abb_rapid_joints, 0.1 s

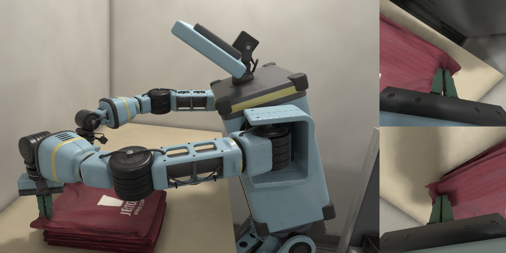R joints 109 6 -96 52 -84 69 -24, 639 -15 90, 9 22 -97, -93 36 0, 2. L joints 102 20 -79 50 -102 91 135, 647 210 90, -3 0 -100, 97 26 -3, 4. Torso joints 434. Base. Camera 261 904 617, -1 -95 -31, -100 -2 9
T_ROB_R: MoveAbsJ [108.7,6.2,-96.4,52.0,-84.1,69.0,-24.2], vmax, fine, tool0;
T_ROB_R: g_MoveTo 2.0;
T_ROB_L: MoveAbsJ [102.2,19.8,-78.7,50.4,-101.9,90.5,134.6], vmax, fine, tool0;
T_ROB_L: g_MoveTo 4.5;
Set_torso [434.0];
Set_base [0.0,0.0,0.0];

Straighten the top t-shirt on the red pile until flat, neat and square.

T_ROB_R: MoveAbsJ [108.7,6.2,-96.4,52.0,-84.1,69.0,-24.3], vmax, fine, tool0;
T_ROB_R: g_MoveTo 0.0;
T_ROB_L: g_MoveTo 13.5;
